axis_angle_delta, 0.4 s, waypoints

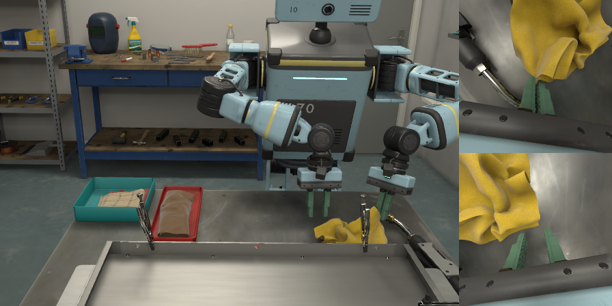R 500 -32 49, 15 1 -99, 12 -99 1, 30. L 512 137 51, 23 -19 -96, -67 -74 -1, 4. Base. Camera 1638 -235 659, -93 -3 -36, -4 100 1

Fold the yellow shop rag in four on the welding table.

right position: 0.1 0.5 -0.8; rotation: 0.00 0.00 -1.00 3.5
left position: 0.0 0.1 0.0; gripper: 0.6
base: 0.0 0.0 0.0
